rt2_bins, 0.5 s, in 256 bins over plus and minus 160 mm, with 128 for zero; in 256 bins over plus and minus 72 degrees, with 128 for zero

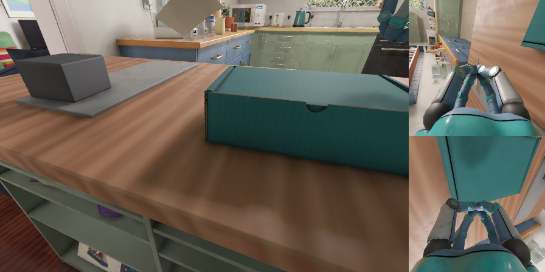R 503 -105 976, -2 44 -90, 68 67 31, 3, tips 0 -8 118, 4 0 121, 0 8 119, -6 0 120. L 520 170 1039, 86 -12 -49, -36 -82 -44, 1, tips 0 7 124, 6 0 123, 0 -7 124, -7 0 123. Base. Head 20 31. Camera 162 31 988, 80 29 -52, 34 -94 0

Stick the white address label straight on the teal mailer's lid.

0 128 128 128 128 128 128 250 128 117 135 143 128 140 128 143 139 112 128 139 102 70 120 118 121 90 255 128 129 128 129 128 128 128 127 129 127 128 129 128 128 128 128 128
